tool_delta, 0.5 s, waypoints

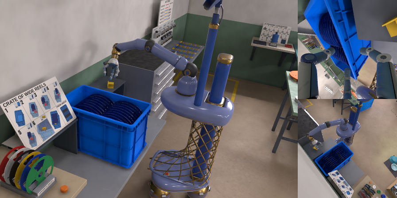R -219 857 1921, -12 72 -69, 87 41 27, 72, tips 0 -44 147, 38 22 147, -38 22 147. Base. Camera 1293, 5 47 88, 100 -10 0

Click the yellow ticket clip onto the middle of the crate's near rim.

R588518487469558529499t500500500i501500500m500500500 B500500500
